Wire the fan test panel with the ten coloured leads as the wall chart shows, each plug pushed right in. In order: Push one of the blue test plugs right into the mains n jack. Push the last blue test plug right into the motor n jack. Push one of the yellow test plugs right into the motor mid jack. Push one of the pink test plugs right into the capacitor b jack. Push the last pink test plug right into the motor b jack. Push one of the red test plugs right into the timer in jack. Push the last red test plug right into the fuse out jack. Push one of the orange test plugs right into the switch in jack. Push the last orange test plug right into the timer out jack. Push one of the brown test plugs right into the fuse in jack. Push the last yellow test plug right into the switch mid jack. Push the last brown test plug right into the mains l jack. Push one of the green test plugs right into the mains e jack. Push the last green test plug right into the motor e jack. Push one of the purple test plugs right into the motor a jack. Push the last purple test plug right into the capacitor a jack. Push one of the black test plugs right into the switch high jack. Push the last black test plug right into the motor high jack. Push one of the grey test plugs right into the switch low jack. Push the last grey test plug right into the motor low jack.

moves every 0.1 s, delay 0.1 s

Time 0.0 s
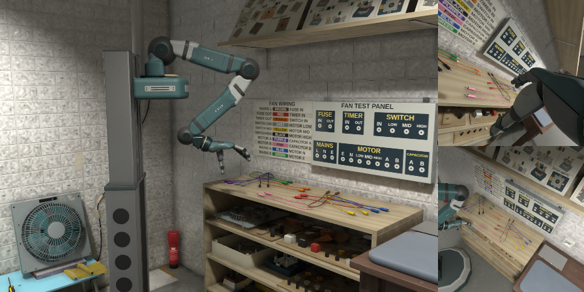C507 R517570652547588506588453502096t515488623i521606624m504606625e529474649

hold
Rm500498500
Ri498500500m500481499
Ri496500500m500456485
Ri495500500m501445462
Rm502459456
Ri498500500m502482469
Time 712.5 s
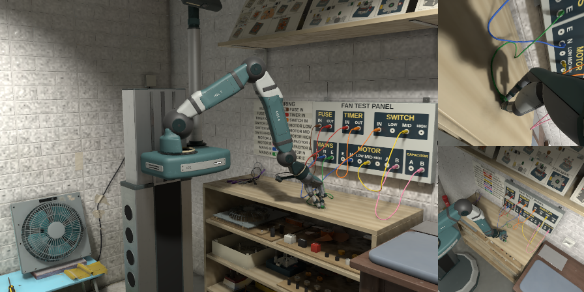C507 R600606627531588464577500564001t515533625i516554626m507544563e533476621

R502503500490489490500
R502503500490490489500
R501503501490491489500
R501504501490491488500
R502504500490492487500
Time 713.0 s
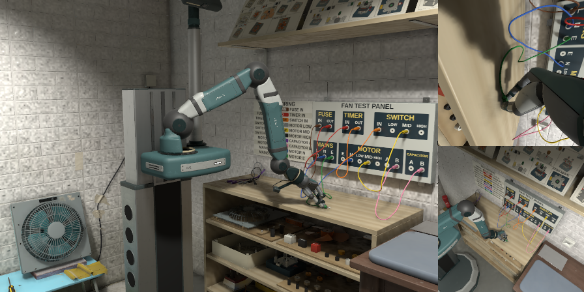C507 R602606627554572457563500578001t514533625i516554626m507544563e536481622

R502503500493494490500t502505499i501495499
R501502500497498495500t501500500i500499500
Rt500498500i500502500
Rt500496500i499503499
Ri500504500
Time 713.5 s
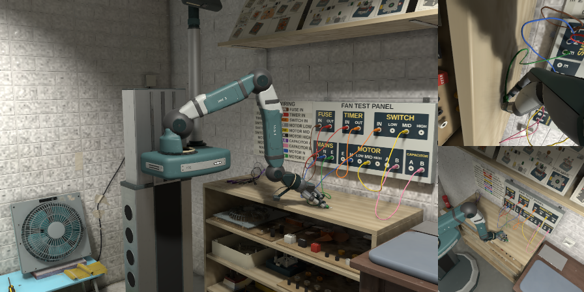C507 R603607627567559455556500583003t513532625i516556626m507544563e538486623

Rt501497500i500503500
Rt501501500
Rt500501500i499502500
R499501501i499502500
R497501502500499500500
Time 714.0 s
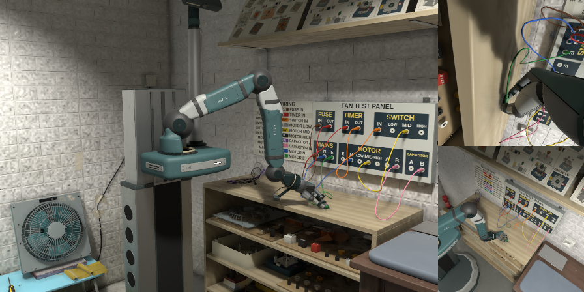C507 R603607627567559455556500583007t514530625i516559626m507544563e538486623

R497501502t501508499i500495500m499499512
R498501501
Rt501507500i501494500m500500509
Rt501503499i501495498
Rt501507497i501491496m500501498
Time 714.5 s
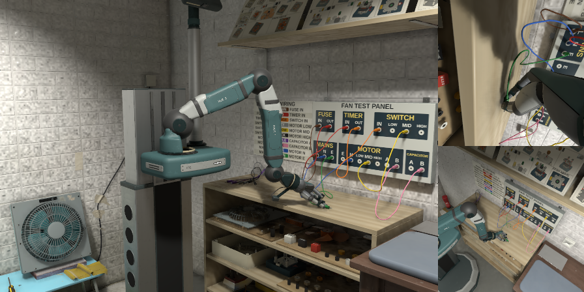C507 R602607628567559455556500583002t514534625i516558627m506543574e538486624

Rt501509496i502489495m500500497
Rt501509497m500500497
Rt501509498m500500497
Ri502490497m500500497
Rt502510497m500500497
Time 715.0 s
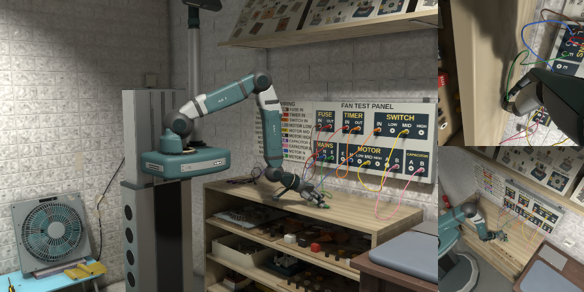C507 R602607628567559455556500583001t514534624i516557625m506544571e538486624

hold
R499498500t502514495i502487495m500500497
R498493501i502486495m500500497
R498487501t502513497i502488496m500500497
R498483501t501508498i501492498m500500497
